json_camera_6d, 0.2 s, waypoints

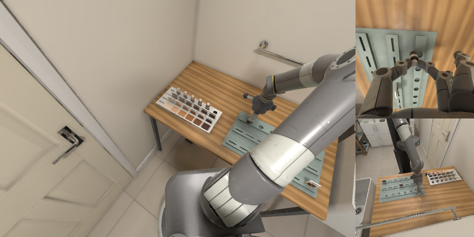R 443 -14 941, 5 49 87, 56 -73 38, 10, tips 0 -18 175, 30 103 173, 0 15 177, -30 99 175. Base. Camera 893, 0 -55 -84
{"arm": {"position": [0.443, -0.014, 0.941], "rotation": [-0.824, -0.473, 0.311, 0.564, -0.734, 0.378], "gripper": 0.010, "thumb": [0.000, -0.018, 0.175], "index": [0.030, 0.103, 0.173], "middle": [0.000, 0.015, 0.177], "ring": [-0.030, 0.099, 0.175]}, "base": [0.000, 0.000, 0.000]}

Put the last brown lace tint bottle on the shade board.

{"arm": {"position": [0.386, -0.035, 0.955], "rotation": [-0.825, -0.473, 0.308, 0.562, -0.734, 0.380], "gripper": 0.000, "thumb": [0.000, -0.005, 0.170], "index": [0.030, 0.100, 0.174], "middle": [0.000, -0.004, 0.169], "ring": [-0.030, 0.099, 0.175]}, "base": [0.000, 0.000, 0.000]}
